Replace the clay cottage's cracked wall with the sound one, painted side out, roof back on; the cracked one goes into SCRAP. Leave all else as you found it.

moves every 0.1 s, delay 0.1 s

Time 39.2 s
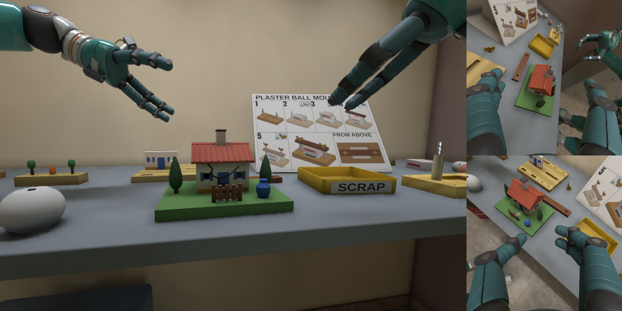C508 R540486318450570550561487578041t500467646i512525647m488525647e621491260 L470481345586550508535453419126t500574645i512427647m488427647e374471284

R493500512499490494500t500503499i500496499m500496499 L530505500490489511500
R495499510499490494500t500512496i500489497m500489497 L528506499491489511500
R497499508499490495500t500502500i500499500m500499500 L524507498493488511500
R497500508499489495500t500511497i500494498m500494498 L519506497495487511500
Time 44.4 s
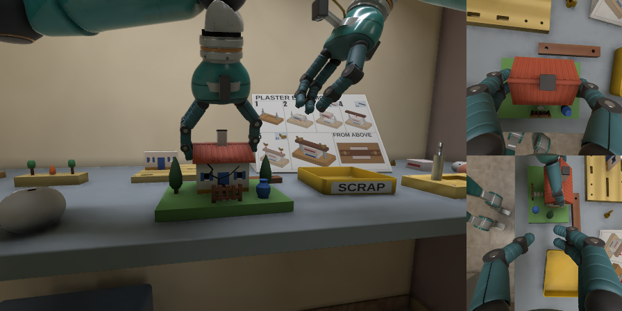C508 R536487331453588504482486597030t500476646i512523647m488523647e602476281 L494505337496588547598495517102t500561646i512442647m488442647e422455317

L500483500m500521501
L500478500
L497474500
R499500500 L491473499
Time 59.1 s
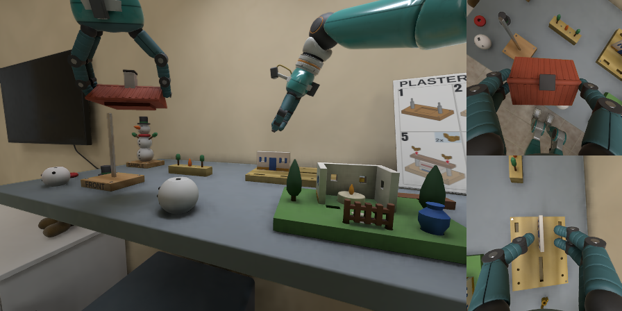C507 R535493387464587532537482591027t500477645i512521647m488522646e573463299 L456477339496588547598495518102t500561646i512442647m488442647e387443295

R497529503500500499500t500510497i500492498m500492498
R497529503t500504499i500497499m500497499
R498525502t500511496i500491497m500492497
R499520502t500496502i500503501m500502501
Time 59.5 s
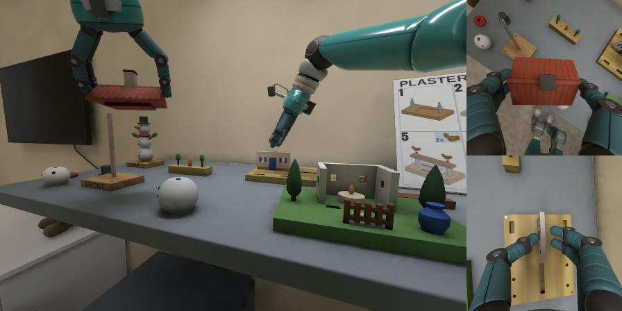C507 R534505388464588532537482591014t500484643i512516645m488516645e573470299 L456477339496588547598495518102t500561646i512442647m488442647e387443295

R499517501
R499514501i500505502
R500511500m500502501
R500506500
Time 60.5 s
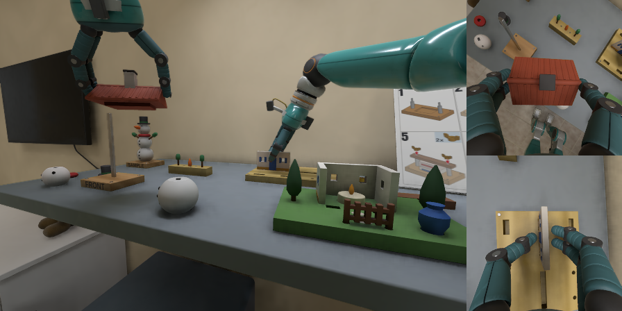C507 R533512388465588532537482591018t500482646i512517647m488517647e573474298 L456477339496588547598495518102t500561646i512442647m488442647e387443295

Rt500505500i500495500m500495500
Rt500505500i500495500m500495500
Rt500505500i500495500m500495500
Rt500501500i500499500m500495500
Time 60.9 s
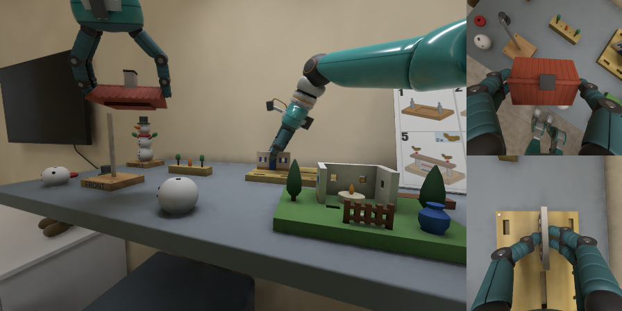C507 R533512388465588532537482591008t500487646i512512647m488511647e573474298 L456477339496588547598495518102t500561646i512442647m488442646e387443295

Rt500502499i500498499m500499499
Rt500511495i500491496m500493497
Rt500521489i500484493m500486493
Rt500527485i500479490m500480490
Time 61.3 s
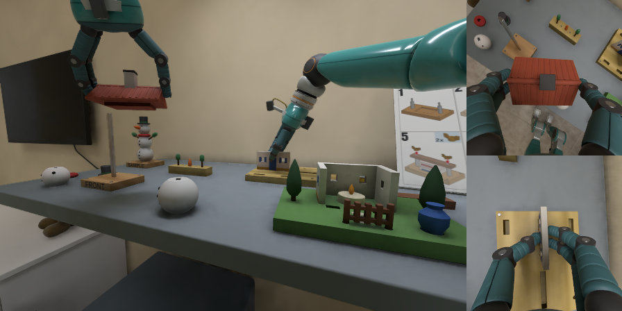C507 R533512388465588532537482591005t500488646i512511647m488510646e573474299 L456477339496588547598495518102t500561646i512442647m488442646e387443295

hold
R500497500t500524486
R500493500t500524486
R500488498
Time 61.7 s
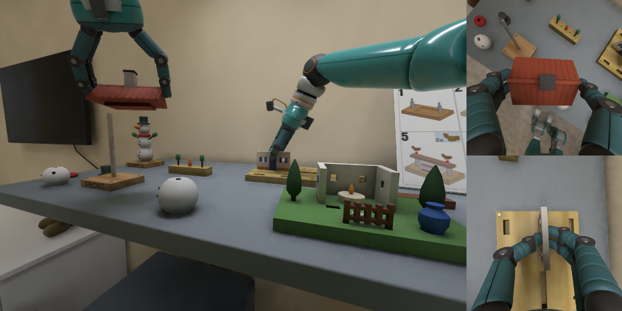C507 R533512388465588532537482591003t500490645i512511646m488509646e573473299 L456477339496588547598495518102t500561646i512442647m488442646e387443295

R501484496
R503478490 L501499499
R504470483 L504499499500501500500
R505465476e525491495 L508500499500503500500
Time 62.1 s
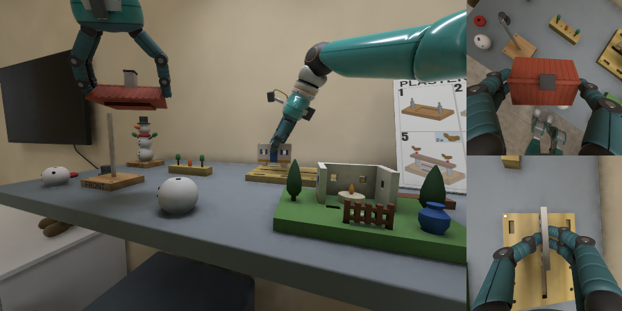C507 R534503385465588532537482591003t500490645i512511646m488509646e578471298 L456477339496588547598495518102t500561646i512442647m488442646e387443296

R505462471e527489493 L513500499500504500500
R506465465499499500500e528492491 L519501499500505500500
R506471459e530498488 L524502499501507500500
R507480454e532503486 L528502498501509500500
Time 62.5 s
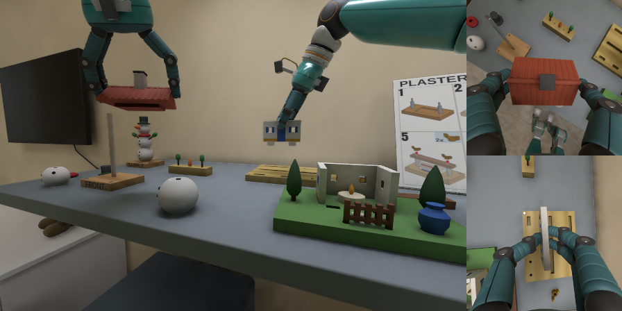C507 R536488372464588532537482591003t500490645i512511646m488509646e591468294 L463478339499588547599495511102t500561646i512442647m488442646e392443300

R507488451e534504483 L530502497500510500500
R507494450e532507482 L531502498500510500500
R506496449 L532503498501510500500
R506497449499499500500 L533503498501510499500
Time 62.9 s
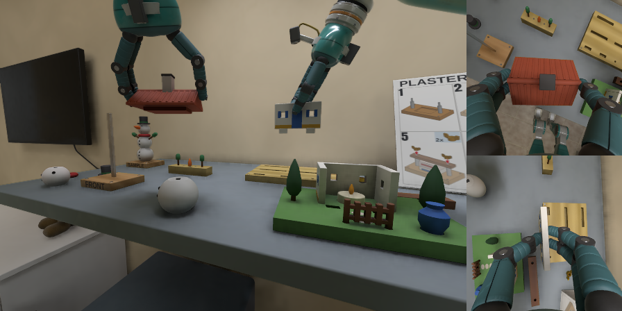C507 R538483351464588532537482591003t500490645i512511646m488509646e605471286 L476480339506588547600495496102t500561646i512442647m488442646e401444308

R507497449 L532503498500510499500
R507497449499499501500 L531502498500509500500
R506497449 L532503498500509500500
R506499453499499500500 L531503498501510500500
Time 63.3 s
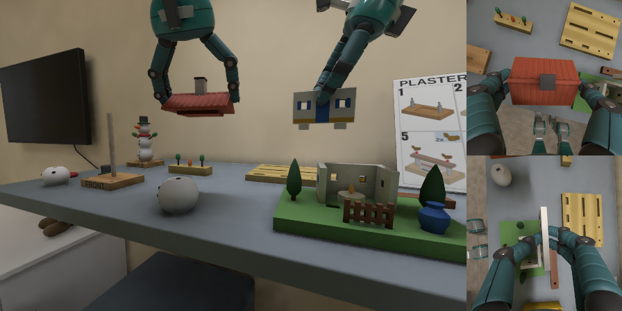C507 R541481328464588532536482592003t500490645i512511646m488509646e615472277 L490481338513588546598495482102t500561646i512442647m488442646e411445314

R506504459 L529502499501509500500e520499509
R504513469 L525502499500508499500
R503523482 L520501499500506499500
R502525493 L514501499500505500500
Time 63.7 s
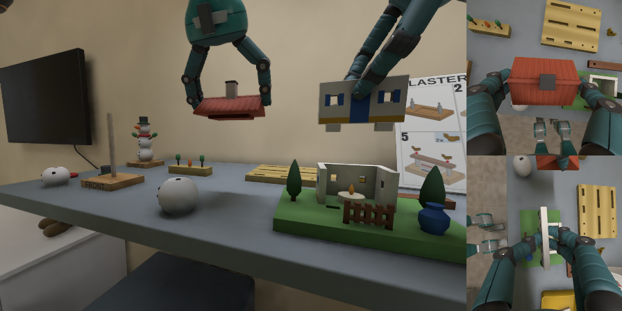C507 R543485312464588531535482592003t500490645i512511646m488509646e622475270 L503483337519587545595495469102t500561646i512442647m488442646e419446318

R501520499 L510500499
R500512500 L505499499
R500505500
L500499500501501500500
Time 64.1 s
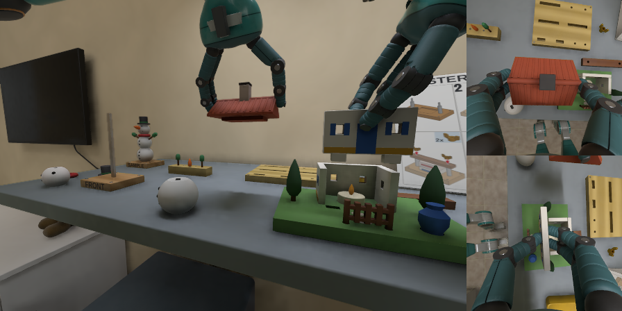C507 R543492311463588530535483592003t500490645i512511646m488509646e623479268 L506483337521587544594495466102t500561646i512442647m488442646e421446319

hold
L500499499500500500500
R501502501 L500499499
R501506503500500501500
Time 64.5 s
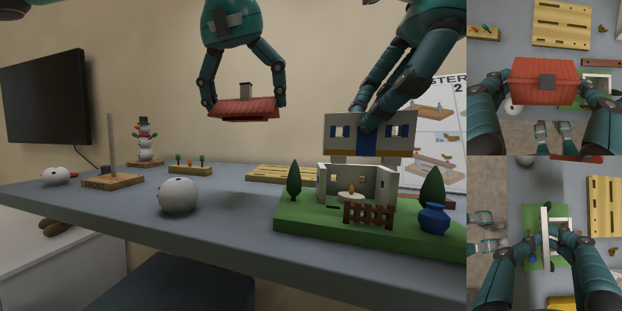C507 R543492311463588530535483592003t500490645i512511646m488509646e623479268 L506483337521587544594495465102t500561646i512442647m488442646e421446319

R502512505499501501500
R502518507499501501500
R502521507
R502521505
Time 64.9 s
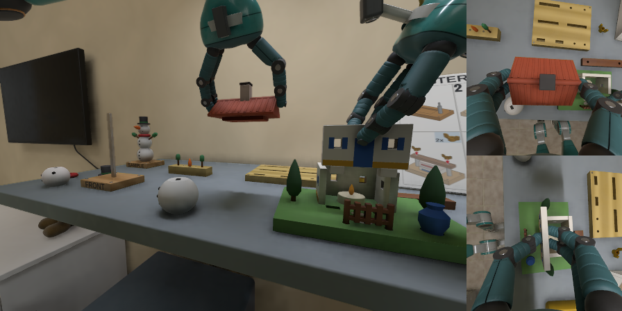C507 R544499314463588530536484592003t500490645i512511646m488509646e624483266 L506483337521587544594495465102t500561646i512442647m488442646e421446319

R501517503
R501512502
R500509500
R500507500
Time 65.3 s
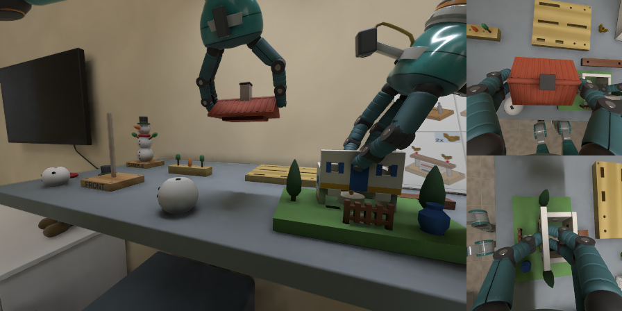C507 R545506315463588530536484592003t500490645i512511646m488509646e624487264 L506483337521587544594495465102t500561646i512442647m488442646e421446319

R500505500
hold
hold
hold
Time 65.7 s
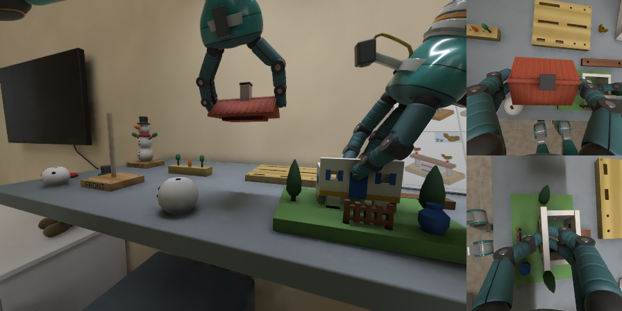C507 R545507315463588530536484592003t500490645i512511646m488509646e624488264 L506483337521587544594495465102t500561646i512442647m488442646e421446319

R500501500499500500500
R500502500498501501500
R500504499
R500505499
R500505500
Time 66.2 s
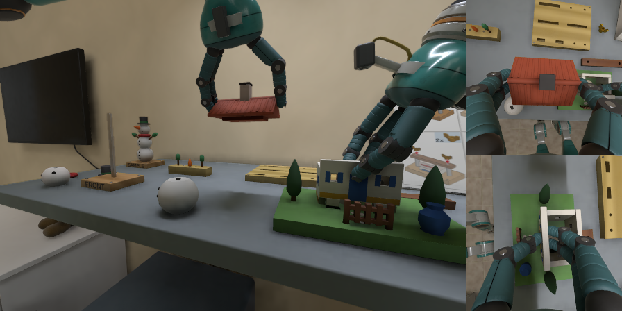C507 R545509315462588529537486592003t500490645i512511646m488509646e624488263 L506483337521587544594495465102t500561646i512442647m488442646e421446319

R500505500
R500506500
R500505500
R500504499
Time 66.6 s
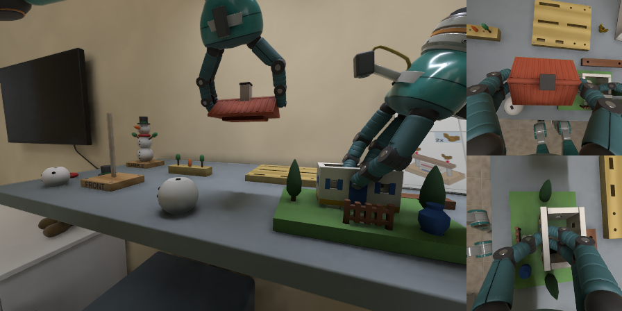C507 R545511315462588529537486592003t500490645i512511646m488509646e624490262 L506483337521587544594495465102t500561646i512442647m488442646e421446319

hold
R500500500
Rt500523487m500480489
hold
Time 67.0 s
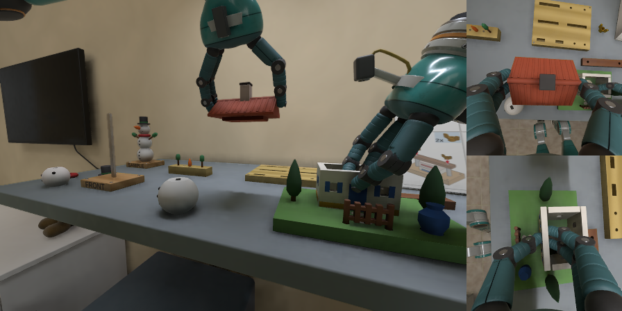C507 R545512315462588529537486592003t500490645i512511646m488509646e625490262 L506483337521587544594495465102t500561646i512442647m488442646e421446319

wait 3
Rt500519490i500483492m500484492
Rt500507497i500493498m500494498
Rt500499500i500501500m500501500
Rt500498500i500502500m500502500
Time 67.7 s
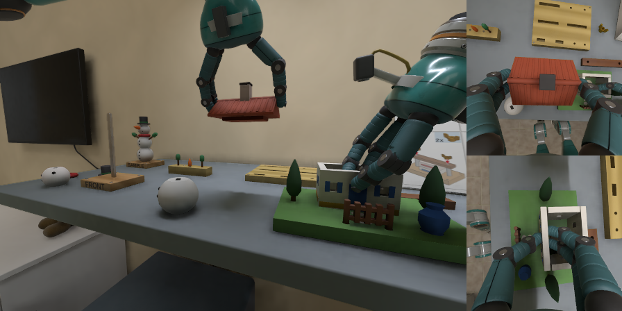C507 R545512315462588529537486592005t500489645i512511647m488510646e625490262 L506483337521587544594495465102t500561646i512442647m488442646e421446319

Rt500497500i500503500m500503500
Rt500497500i500504500m500504500
Rt500493500i500507500m500507500
Ri500505500
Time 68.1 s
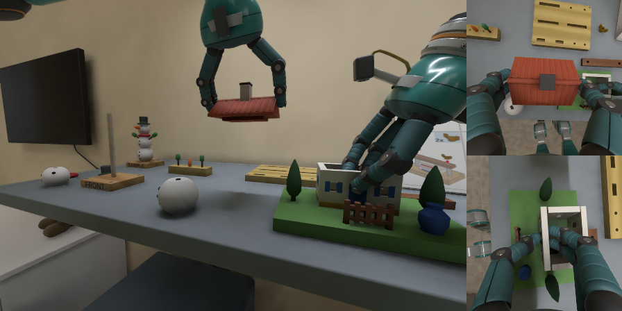C507 R545512315462588529537486592012t500485645i512515647m488514646e625490262 L506483337521587544594495465102t500561646i512442647m488442646e421446319

hold
hold
R500499499i500501500
R501494499
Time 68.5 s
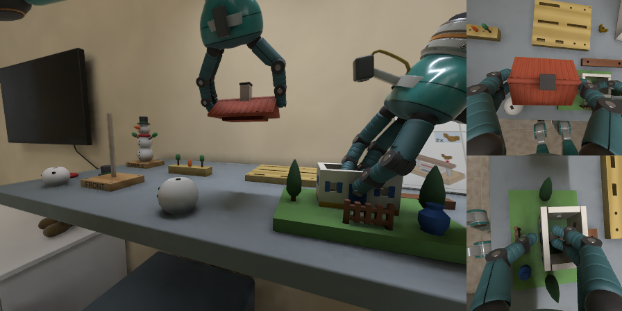C507 R545512315462588529537486592022t500480645i512519647m488519646e625490262 L506483337521587544594495465102t500561646i512442647m488442646e421446319

R502488499
R504479498
R506472495
R510466492 L505500497
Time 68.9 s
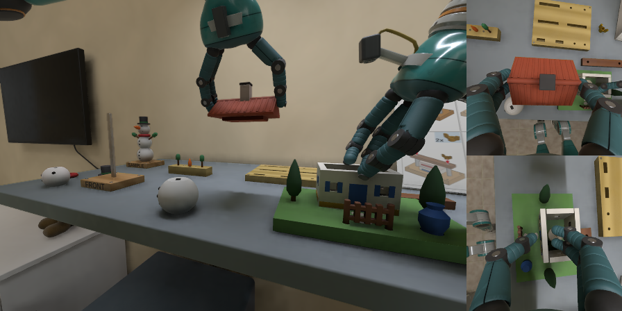C507 R546503314462588529537486592022t500480645i512520647m488519646e625485263 L506483337521587544594495465102t500561646i512442647m488442646e421446319

R515463489 L513501494
R525468485 L525502490
R535476480 L536504486
R541483476 L545505482
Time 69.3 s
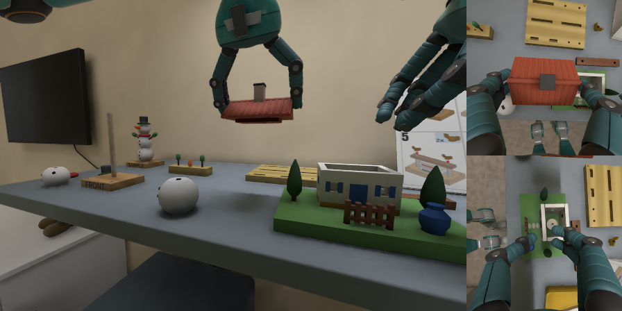C507 R557489308462588529537486592022t500480645i512520647m488519646e632477255 L516485333521587544594495465102t500561646i512442647m488442646e432446321

R543488475 L549506480
R541491476 L548506480500500500500
R536492479 L546507481
R526494485 L536510485
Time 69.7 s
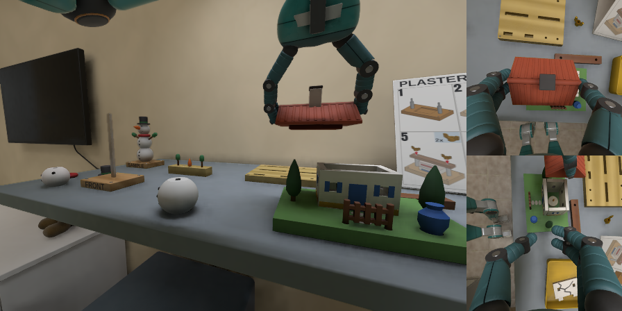C507 R574484297462588529537485592022t500480645i512520647m488519646e639472233 L537488325520587544594496465102t500561646i512442647m488442646e455446322

R516496490 L525514489
R508498495 L514517494
L507517497
L503516499
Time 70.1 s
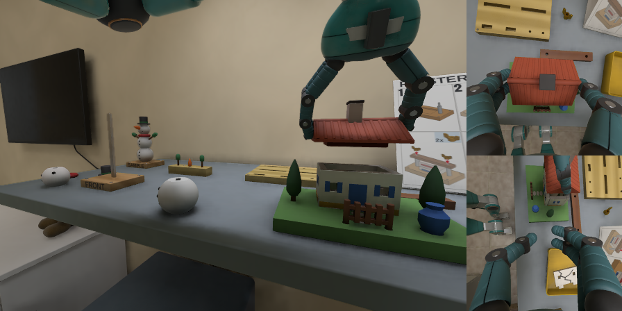C507 R578483294462588529536486592022t500480645i512520647m488519646e640472228 L545495322520587544594496465102t500561646i512442647m488442646e463450321

L500513499e500505501
L500507499e499502501
Le499500500
hold
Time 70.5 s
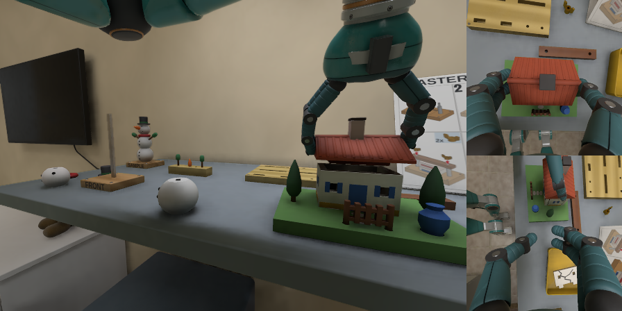C507 R578483294462588529536486592022t500480645i512520647m488519646e640472229 L545499322521587544594495465102t500561646i512442647m488442646e463452322

L499499500
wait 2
L500500500
L500502500
L499503500
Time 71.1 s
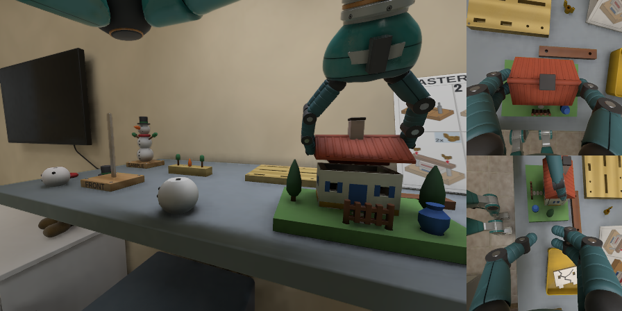C507 R578483295462588529536486592022t500480645i512520647m488519646e640472229 L545499322521587544594495465102t500561646i512442647m488442646e463452322

L499503500
L500504500
L500504499
L500503499
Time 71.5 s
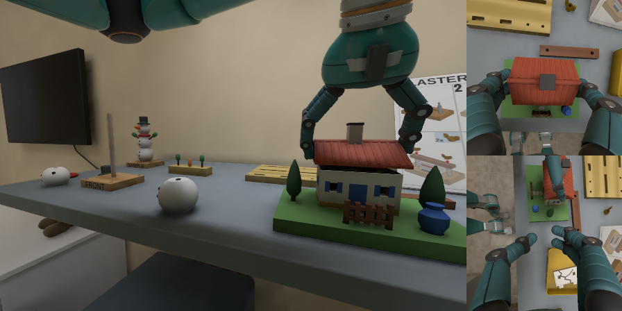C507 R578483295462588529536486592022t500480645i512520647m488519646e640472229 L545502322521587544594496465102t500561646i512442647m488442646e463453322

L500503500
L500502500
L500501499
hold
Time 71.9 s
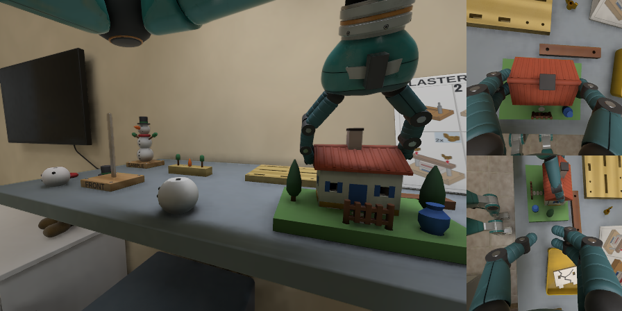C507 R578483295462588529536486592022t500480645i512520647m488519646e640472229 L545503322521587545594495465102t500561646i512442647m488442646e463454322

hold
L500501500t500483501i500514501m500513501
Lt500498500i500501500m500501500
Lt500501500i500499500m500499500
Lt500502500i500498500m500498500
Lt500503500i500497500m500497500
Lt500506500i500493500m500493500
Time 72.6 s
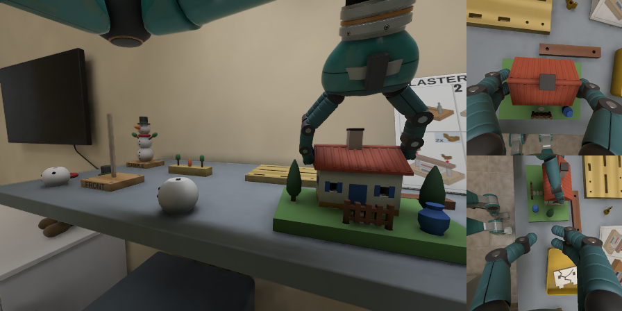C507 R578483295462588529536486592022t500480645i512520647m488519646e640472229 L545503322521587544594495465107t500564645i512439646m488439646e463454322

Lt500507500i500492500m500492500
hold
Lt500502500
hold
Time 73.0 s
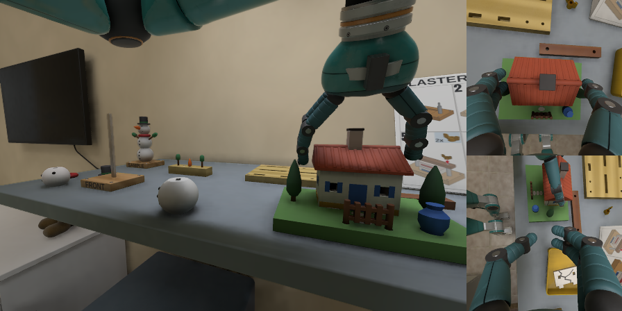C507 R578483295462588529536486592022t500480645i512520647m488519646e640472229 L545503322521587544594495465123t500571645i512431646m488431646e463454322

Lt500499500
hold
L500498500
L500494499
L499488497
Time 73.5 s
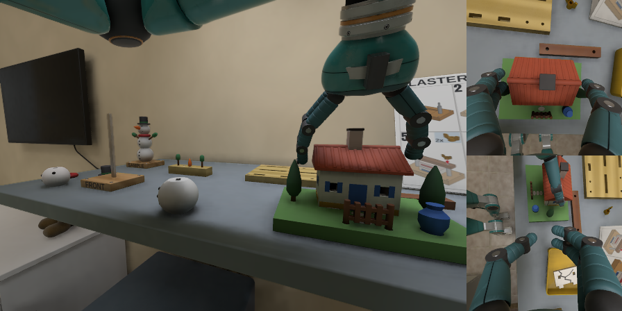C507 R578483295462588529536486592022t500480645i512520647m488519646e640472229 L545502322521587544594495465122t500570645i512431646m488430646e463453322

L498480495
L496474492
L493470487
L492469485
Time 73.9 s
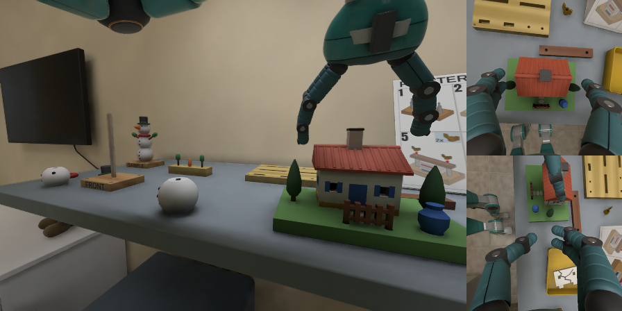C507 R578483295462588529536486592022t500480645i512520647m488519646e640472229 L543492318521587544594495465122t500570645i512431646m488430646e462447321

L492471485
L494477487
L496485491
L498492495
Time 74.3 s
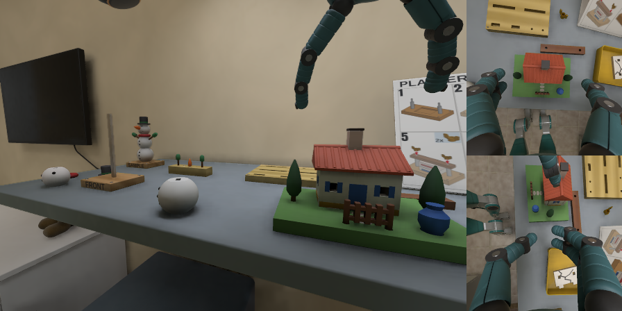C507 R578483294462588529536486592022t500480645i512520647m488519646e640472229 L541482312521587544594495465122t500570645i512431646m488430646e462441319

L499496498
hold
hold
hold
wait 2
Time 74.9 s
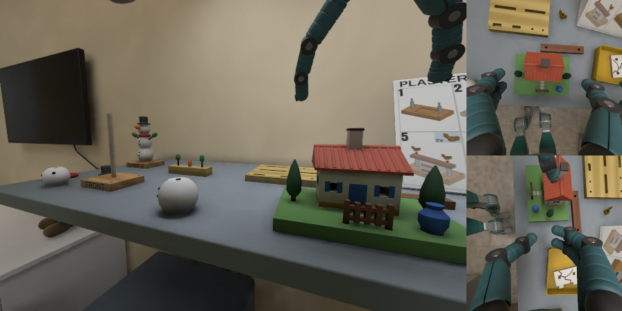C507 R578483295462588529536486592022t500480645i512520647m488519646e640472229 L540480312521587544594495465122t500570645i512431646m488430646e462440319

L500500500500501500500
hold
hold
hold
hold
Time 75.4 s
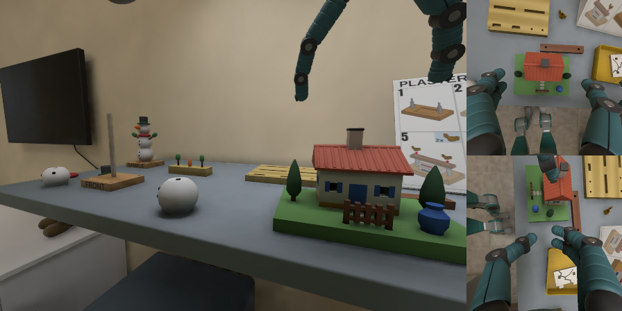C507 R578483295462588529536486592022t500480645i512520647m488519646e640472229 L540480312521587544593495464122t500570645i512431646m488430646e462441319

hold
hold
hold
hold
